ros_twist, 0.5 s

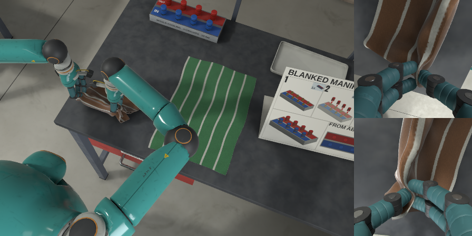R 473 -42 90, 0 10 -100, 97 26 3, 0, tips 0 -10 144, 12 2 146, -12 4 145. L 469 103 89, 4 -8 -100, -96 -27 -2, 0, tips 0 14 145, 12 -3 147, -12 -2 145. Base. Camera 36 -407 1119, 41 13 -90, 38 -92 4

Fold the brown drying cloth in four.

right_twist: {linear: {x: -0.079, y: -0.001, z: -0.071}, angular: {x: 0.00, y: 0.00, z: 0.00}}
right_gripper: {position: 0.000}
right_thumb: {thumb_x: 0.000, thumb_y: 0.000, thumb_z: 0.000}
right_index: {index_x: 0.000, index_y: 0.000, index_z: 0.000}
right_middle: {middle_x: 0.000, middle_y: 0.000, middle_z: 0.000}
left_twist: {linear: {x: -0.079, y: -0.001, z: -0.070}, angular: {x: 0.00, y: 0.00, z: 0.00}}
left_gripper: {position: 0.000}
left_thumb: {thumb_x: 0.000, thumb_y: 0.000, thumb_z: 0.000}
left_index: {index_x: 0.000, index_y: 0.000, index_z: 0.000}
left_middle: {middle_x: 0.000, middle_y: 0.000, middle_z: 0.000}
cmd_vel: {linear: {x: 0.000, y: 0.000}, angular: {z: 0.000}}
